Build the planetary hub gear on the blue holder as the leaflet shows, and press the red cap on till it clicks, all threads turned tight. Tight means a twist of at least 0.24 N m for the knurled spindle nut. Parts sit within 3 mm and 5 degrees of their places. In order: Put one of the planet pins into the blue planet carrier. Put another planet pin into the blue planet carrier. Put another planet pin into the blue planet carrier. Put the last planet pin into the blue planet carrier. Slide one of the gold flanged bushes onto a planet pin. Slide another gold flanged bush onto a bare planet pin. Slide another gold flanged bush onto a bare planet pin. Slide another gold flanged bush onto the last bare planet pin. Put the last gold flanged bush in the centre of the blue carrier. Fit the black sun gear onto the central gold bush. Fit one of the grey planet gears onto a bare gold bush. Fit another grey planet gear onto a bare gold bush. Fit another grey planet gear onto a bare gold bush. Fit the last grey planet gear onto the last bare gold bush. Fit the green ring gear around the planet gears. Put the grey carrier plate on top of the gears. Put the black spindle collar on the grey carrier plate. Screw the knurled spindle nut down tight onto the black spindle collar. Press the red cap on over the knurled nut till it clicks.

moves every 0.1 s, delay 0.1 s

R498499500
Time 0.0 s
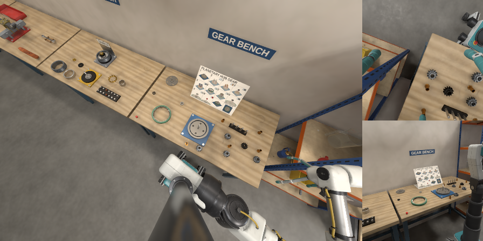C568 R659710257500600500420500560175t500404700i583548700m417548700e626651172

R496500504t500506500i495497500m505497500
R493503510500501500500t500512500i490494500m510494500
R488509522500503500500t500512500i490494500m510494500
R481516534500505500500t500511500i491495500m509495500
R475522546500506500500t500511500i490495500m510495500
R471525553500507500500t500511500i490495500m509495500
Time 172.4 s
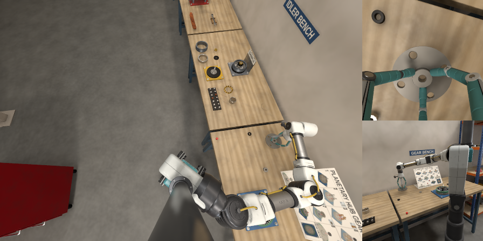C568 R684762318501600500599499488033t500478698i518511699m480513699e642673238

B499514490
hold
hold
hold
hold
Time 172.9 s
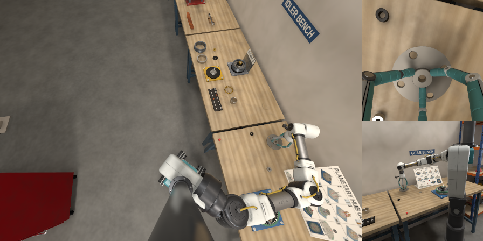C568 R687763316500600500599500487033t500477698i518512699m479512699e640673237

hold
hold
hold
hold
hold
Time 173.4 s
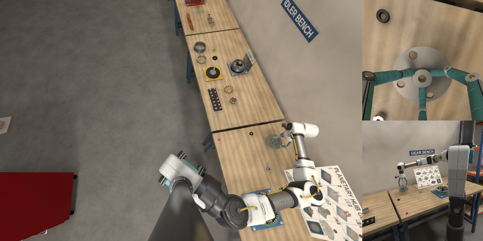C568 R685763317500600500599500488033t500477698i518512699m479512699e639673238

hold
R497489496
R495482491500501500500
R490476478500503500500t499531489
R485474462500505500500
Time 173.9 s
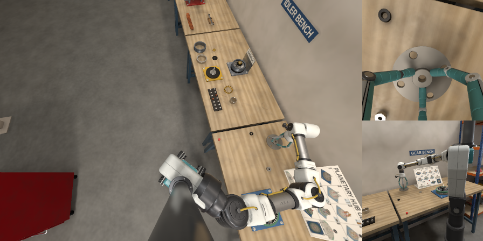C568 R684760316500600500599500487033t500477698i518512699m479512699e639672236

R480477448500507500500
R477481438500508500500
R475485434500509500500
R474488432500510500500e492485431
R474488432500510501500e488481432
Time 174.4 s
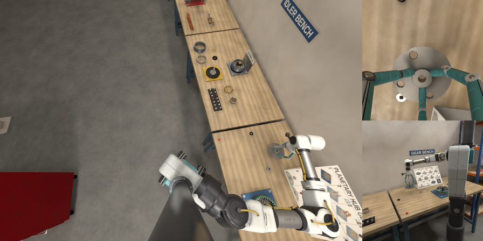C568 R677754295501600500597499477033t500477698i518512699m479512699e640668213

R474488432500510501500
R474488432500511501500t499532489i463476481m542475479
R473488432499511501500
R474488432499511501500
R474488432499511501500
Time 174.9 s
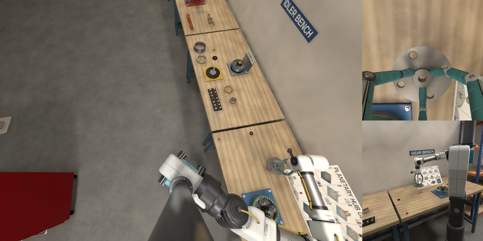C568 R668750269500600501593500463033t500477698i518511699m479512699e634660187

R474489432500511500500
R474489432500511500500
R474489432500511500500e458472448
R474488432499511501500e456474452
R474488432499511501500e452475454
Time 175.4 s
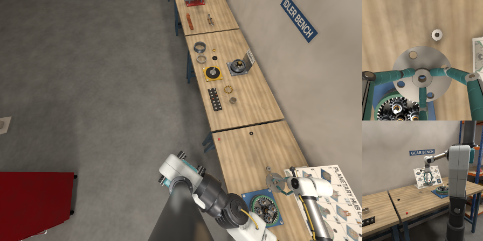C568 R658747242501600501587500450033t500477698i518511699m479512699e620650164

R474488433500511501500
R474489433500510500500
R474489433500510500500
R475491435499509500500e445476469
R476493440499508501500e449481474
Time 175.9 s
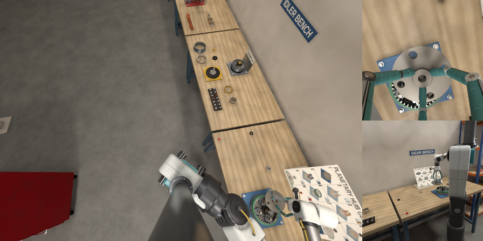C568 R649744216500600501578500438033t500477698i518511699m479512699e599639148

R481499453499506501500
R486504467
R492505482500502500500
Rt499531489m541473479
hold
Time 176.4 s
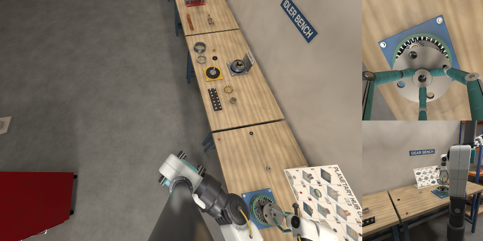C567 R643745200500600500574500433033t500477698i518511699m479512699e585633141

hold
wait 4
R499497502
R499497503
hold
hold
